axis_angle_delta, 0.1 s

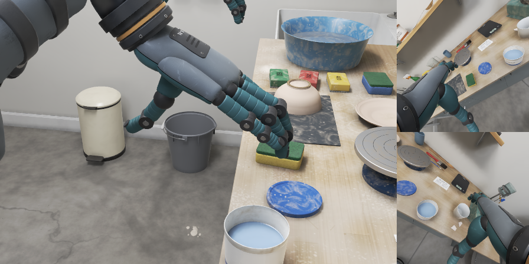R 482 -81 1184, 0 0 -100, 100 0 0, 96, tips 15 -36 107, 21 128 108, 4 130 109, -13 130 106, -30 124 85. L 401 276 1213, 0 0 -100, -100 0 0, 96, tips 15 36 106, 21 -129 109, 4 -130 108, -13 -130 105, -30 -123 86. Camera 548 -504 1442, -15 85 -50, 98 17 0

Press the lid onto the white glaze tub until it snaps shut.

right position: 0.1 0.3 -0.8; rotation: 0.67 -0.46 -0.59 3.9; thumb: 0.0 0.4 0.4; index: 0.0 -0.4 0.4; middle: 0.0 -0.6 0.5; ring: 0.0 -0.5 0.4; little: 0.2 -0.4 0.5
left position: -0.8 0.6 -1.4; thumb: 0.0 -1.2 1.0; index: 0.0 1.0 0.8; middle: 0.0 1.1 1.0; ring: 0.0 1.2 1.0; little: 0.2 0.8 0.8
